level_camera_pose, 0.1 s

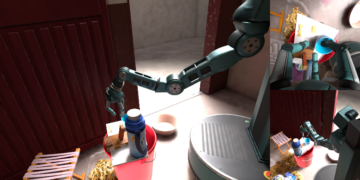R -145 541 766, 5 100 -1, 100 -5 8, 40, tips 0 -28 152, 24 14 152, -24 14 152. Camera 979, -4 46 89, 100 9 0
R464635441505600499600495508040t500500500i500500500m500500500

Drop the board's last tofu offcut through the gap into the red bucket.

R459636445505600499600495505040
